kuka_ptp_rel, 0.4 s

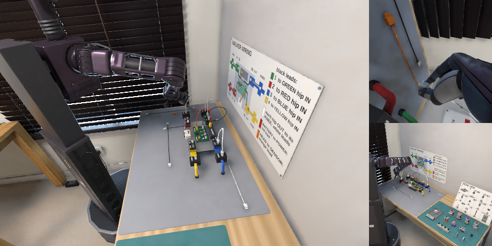R joints 75 58 -122 105 -2 -48 53, 500 -292 92, 36 -55 -76, 79 61 -7, 2, tips 16 28 104, 14 48 105, 6 38 52, -9 36 47, -19 35 43. Torso joints 714. Base. Camera -259 -829 646, 64 49 -60, 56 -82 -8

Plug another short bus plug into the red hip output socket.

PTP_REL {A1 -1.86, A2 9.93, A3 0.29, A4 8.33, A5 -14.17, A6 9.15, A7 -3.13}
GRIP(0.0)
SET_thumb({thumb_x -1.6, thumb_y -0.1, thumb_z -0.8})
